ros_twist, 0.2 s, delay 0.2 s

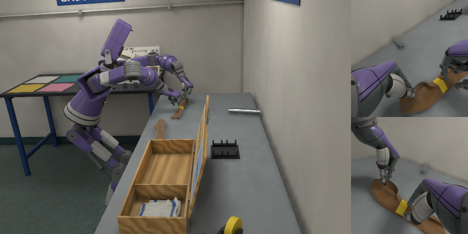R 536 -14 916, 8 27 -96, 100 -5 7, 7, tips 15 31 124, 15 63 126, 6 43 75, -10 40 66. L 591 86 932, -19 -15 -97, -93 34 13, 0, tips 15 -40 126, 16 -53 126, 6 -45 63, -11 -43 56. Base. Camera 795 -2041 1628, -12 92 -37, 99 11 -6

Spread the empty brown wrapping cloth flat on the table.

right_twist: {linear: {x: -0.007, y: -0.022, z: -0.048}, angular: {x: -0.08, y: 0.05, z: -0.05}}
right_gripper: {position: 0.007}
right_thumb: {thumb_x: 0.000, thumb_y: 0.000, thumb_z: 0.000}
right_index: {index_x: 0.000, index_y: 0.000, index_z: 0.000}
right_middle: {middle_x: 0.000, middle_y: 0.000, middle_z: 0.000}
right_ring: {ring_x: 0.000, ring_y: 0.000, ring_z: 0.000}
left_twist: {linear: {x: 0.000, y: 0.000, z: 0.000}, angular: {x: 0.00, y: 0.00, z: 0.00}}
left_gripper: {position: 0.000}
left_thumb: {thumb_x: 0.000, thumb_y: 0.000, thumb_z: 0.000}
left_index: {index_x: 0.000, index_y: 0.000, index_z: 0.000}
left_middle: {middle_x: 0.000, middle_y: 0.000, middle_z: 0.000}
left_ring: {ring_x: 0.000, ring_y: 0.000, ring_z: 0.000}
cmd_vel: {linear: {x: 0.000, y: 0.000}, angular: {z: 0.00}}
